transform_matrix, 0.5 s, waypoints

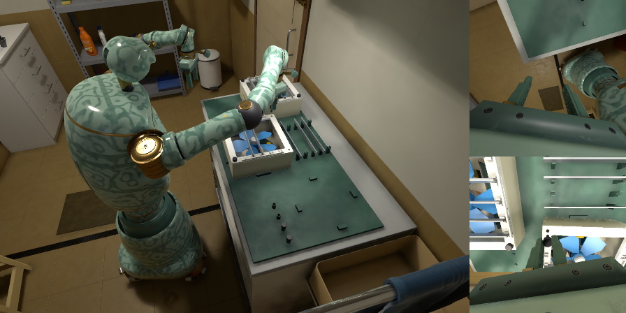R 639 -102 985, 0 0 -100, -3 -100 0, 16. L 429 250 994, 0 0 -100, -69 -72 0, 60. Base. Camera 76 -841 1659, 31 61 -73, 87 -49 -4
right matrix: 1.000 -0.026 -0.001 0.639 -0.026 -1.000 0.001 -0.102 -0.001 -0.001 -1.000 0.985; gripper: 0.016
left matrix: 0.720 -0.694 0.001 0.429 -0.694 -0.720 0.000 0.250 0.001 -0.001 -1.000 0.994; gripper: 0.060
base: 0.000 0.000 0.000

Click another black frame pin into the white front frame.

right matrix: 1.000 -0.025 0.000 0.641 -0.025 -1.000 0.002 -0.102 0.000 -0.002 -1.000 0.979; gripper: 0.000
left matrix: 0.721 -0.693 0.001 0.429 -0.693 -0.721 -0.001 0.249 0.001 0.000 -1.000 0.994
